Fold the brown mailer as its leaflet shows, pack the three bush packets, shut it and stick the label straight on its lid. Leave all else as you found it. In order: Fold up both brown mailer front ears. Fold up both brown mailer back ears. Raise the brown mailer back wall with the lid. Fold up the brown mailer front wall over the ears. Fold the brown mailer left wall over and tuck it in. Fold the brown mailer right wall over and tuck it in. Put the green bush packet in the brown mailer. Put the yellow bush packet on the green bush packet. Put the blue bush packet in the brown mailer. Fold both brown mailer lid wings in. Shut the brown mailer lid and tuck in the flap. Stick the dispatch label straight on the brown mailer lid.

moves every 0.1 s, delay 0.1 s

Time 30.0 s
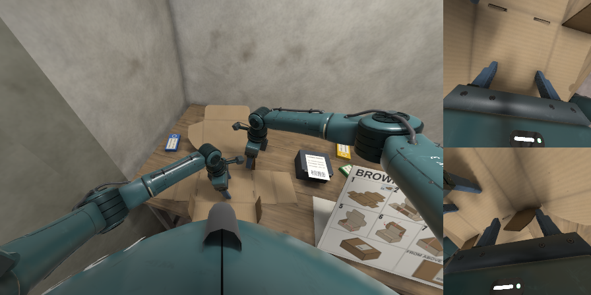C549 R532640359500600501535499594075e582557308 L510656335531595500497500400079e436596286 E500548

R499497477e513493497
R499500477
R499503478
R499505478
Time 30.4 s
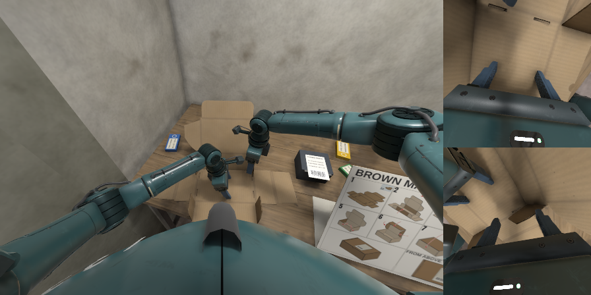C549 R532638350500600501535499594074e588554307 L510657335531595500497500400079e436596287 E500548

R499507479
R500508483
R500508487 L499510497500500501460
R500509493 L498500487500500501460
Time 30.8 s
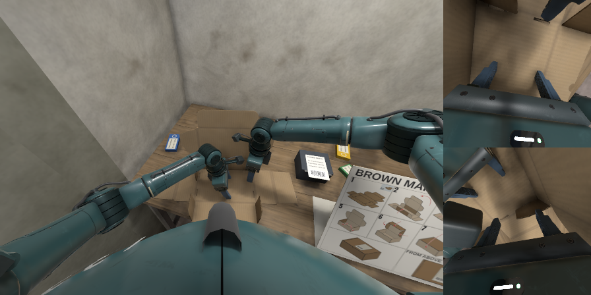C549 R532639342500600501535499594074e591555305 L510657335531595500497500400079e436596287 E500548

R500511497 L497489474500499500460
L496485464500499499460
R501510499498499500500 L495490460500500501460
L497495457500500505460
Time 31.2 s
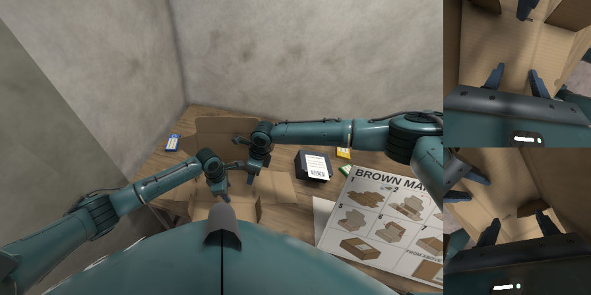C549 R532640340500600502536498593074e592555305 L509653325531595500498501400048e430598282 E500548

L501496457500500508461
L510498460499500510500
L521499464499500510500
L531500470500500511500
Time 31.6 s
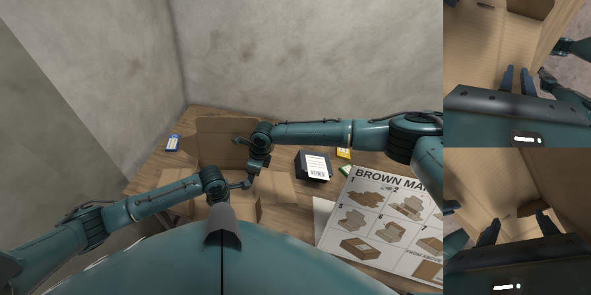C549 R532640340500600503535497594074e592555305 L510651306521598500498500400012e429601278 E500548

L536502476500500511500
L537509485500500511500
L534515492500500510500
L521516497500500506500
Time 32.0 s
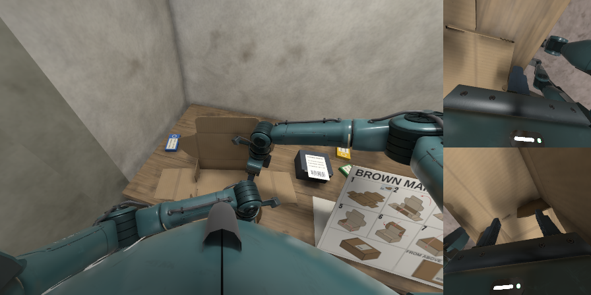C549 R532640340500600503535497594074e592555305 L524652296505600500498500400000e448603279 E500548

L506514500
L499511501
L499508501
hold
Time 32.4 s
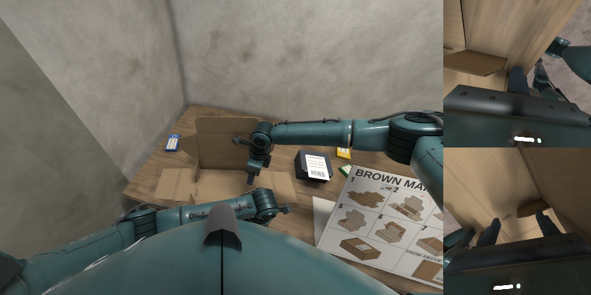C549 R532640340500600503535497594074e592555305 L529658295500600500498500400000e456602278 E500548

hold
L501503509
L501502515
L501501516
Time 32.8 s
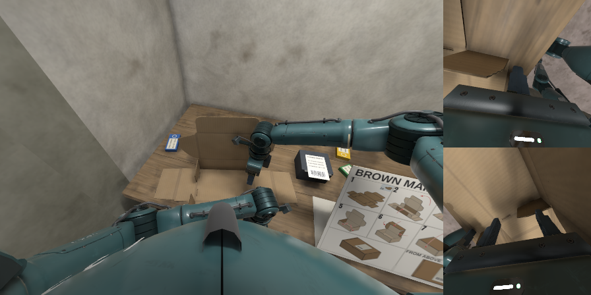C549 R532640340500600503535497594074e592555305 L530658296500600500498500400000e457602279 E500548

L501501509
L500497508504500500500
L500493507507500500500
L500490508513500499500
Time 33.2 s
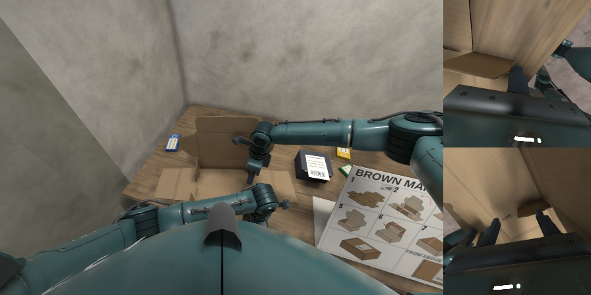C549 R531640341500600503535497594074e592555305 L530657298500600502498502400000e457601279 E500548

L501488508518500499500
R501509496 L501487509521500499500
L501487510521500499500
L500487512521500499500
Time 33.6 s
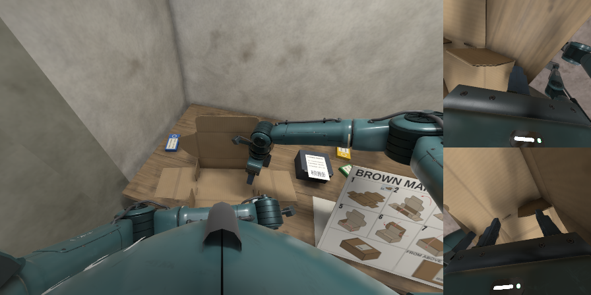C549 R532640341500600503535497594074e592555305 L530653300500596527497527404000e455601279 E500548

L500486514521500499500
R500501501500500500500 L500503498496500500500
hold
R500501501
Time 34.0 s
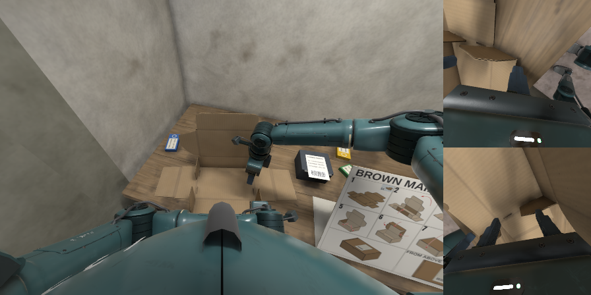C549 R532640340500600505535495594074e592555304 L530651301500594535498535406000e454602279 E500548

hold
hold
R500504499496500501500 L501502496495500500500
R500505498494500501500 L502505492489500500500
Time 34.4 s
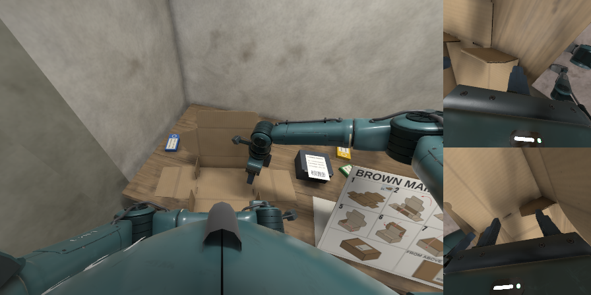C549 R532640340500600504535496594074e592555304 L530652300501594533498533406000e454602279 E500548

R500507497495500500500 L501509491487500500500
R501509496 L500513494488500500500
R501510496 L500514499492500500500
R501509497 L500512504496500500500
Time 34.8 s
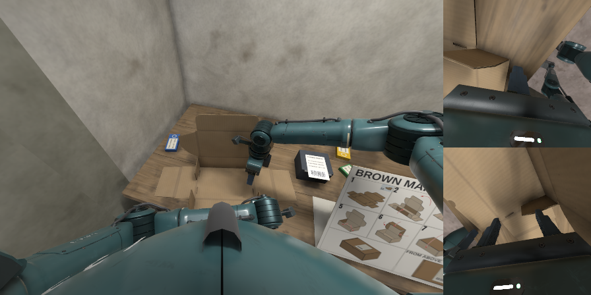C549 R532640339500600500535500594073e592555305 L530656297500599516498516401000e455602278 E500548

L500507504
L500503502
hold
hold
R501508498 L500501506503500500500
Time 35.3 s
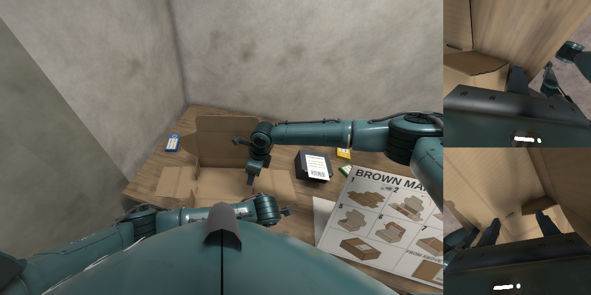C549 R532640339500600501535499594074e592555305 L530658298501599514498514401000e456602278 E500548

L500500509505501500500
L499500509505500500500
L499499506503500500500
L500496505506500500500
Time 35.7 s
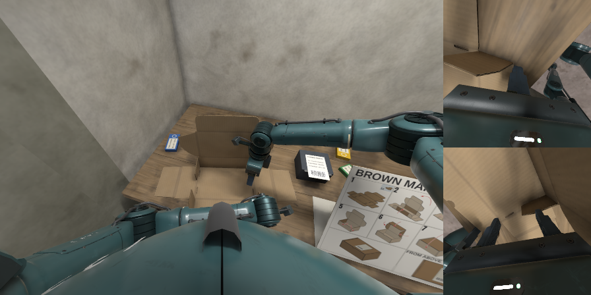C549 R531640339500600501535499594074e592555305 L530658300501598520497520402000e455602278 E500548

L500492506510500500500
L500490507513500499500
L500488508515500499500
L500487510517500499500
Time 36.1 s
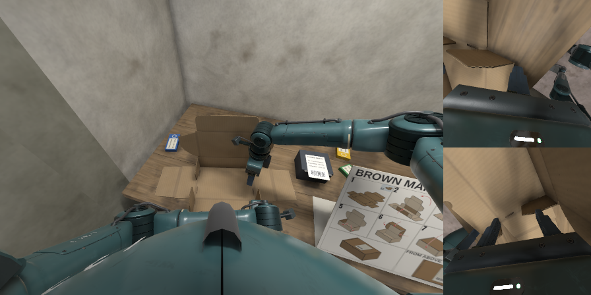C549 R531640339500600501535499594074e592555305 L530654302501594533497533406000e455602279 E500548

L500485513517500499500
L501483517516500500500
L501482521515500500500
L501484521510500500500
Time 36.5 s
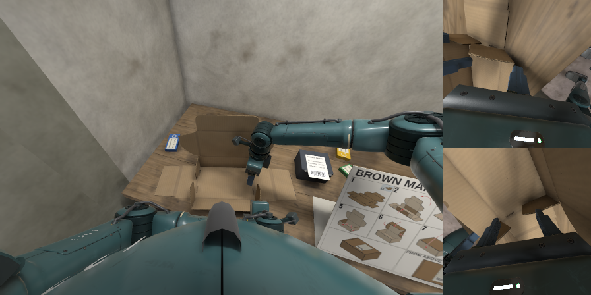C549 R532640339500600502535499594074e592555305 L530648306501584554497554416000e454602279 E500548

R501508497 L501488521e500492511
L501491521e500491511
L500492521
L500494520
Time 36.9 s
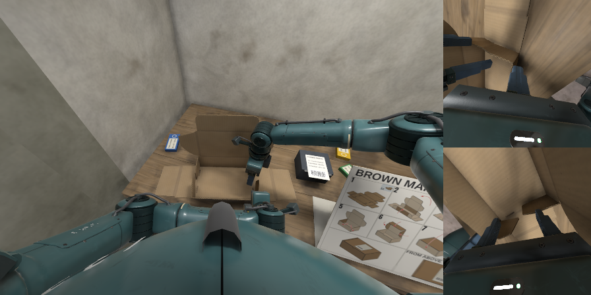C549 R532640339500600502535499594074e592555305 L531643314502581559497559419000e455599283 E500548

L500496518
L500498513
hold
hold
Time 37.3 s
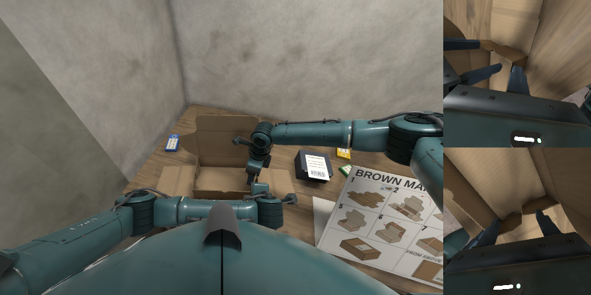C549 R531640339500600502535499594074e592555304 L531642319502581559497559419000e455597285 E500548

hold
R502507497490499500500 L499499505
R502505497484497501500 L498499508
R504506496486492501500 L497499507
R506508495491487502500 L498499505
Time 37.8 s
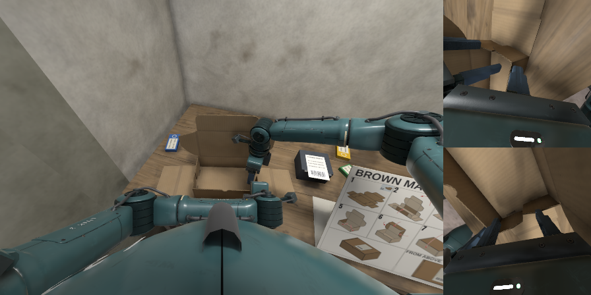C549 R532639340500600493533507594074e590556305 L531641320502581559497559419000e454596286 E500548

R507509495495484502500
R507510495496483502500
R506510496498485502500
R505511496501487501500
